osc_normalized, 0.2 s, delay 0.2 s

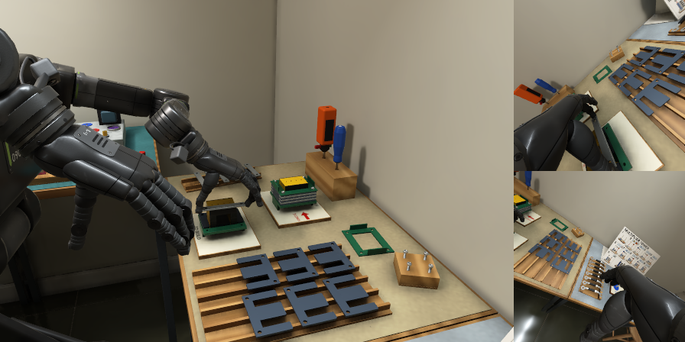R 356 -381 275, 0 0 -100, 100 0 0, 96, tips 15 -12 123, 21 106 124, 4 106 125, -13 107 122, -28 104 102. L 482 -12 94, 6 0 -100, -100 -5 -6, 96, tips 15 21 119, 22 -113 120, 4 -87 125, -13 -114 118, -28 -110 98. Base. Camera 455 -765 529, 10 90 -42, 99 -11 0

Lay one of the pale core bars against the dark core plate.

[0.000, 0.000, 0.000, 0.000, 0.000, 0.000, -1.00, 0.000, 0.000, 0.000, 0.000, 0.000, 0.000, 0.000, 0.000, 0.000, 0.000, 0.000, 0.000, 0.000, 0.000, 0.000, -0.001, 0.002, 0.000, 0.000, 0.000, 0.000, -1.00, 0.000, 0.000, 0.000, 0.000, 0.000, 0.000, 0.000, 0.000, 0.000, 0.000, 0.000, 0.000, 0.000, 0.000, 0.000, 0.000, 0.000, 0.000]
